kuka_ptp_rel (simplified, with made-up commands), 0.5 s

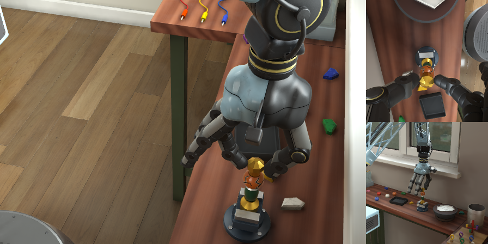R joints 31 39 42 106 -34 48 -144, 700 -1 160, 0 0 -100, -99 14 0, 25, tips 0 -25 176, 30 98 176, 0 23 178, -30 98 175. Torso joints 528. Camera 696 -502 688, -16 72 -68, 98 22 0

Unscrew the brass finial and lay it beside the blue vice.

PTP_REL {A1 -9.48, A2 -3.81, A3 -13.07, A4 0.09, A5 10.55, A6 -3.46, A7 45.12}
GRIP(31.3)
SET_thumb({thumb_x 0.0, thumb_y -0.3, thumb_z -1.0})
SET_index({index_x 0.0, index_y 17.4, index_z -10.8})
SET_ring({ring_x 0.0, ring_y 21.3, ring_z -13.8})
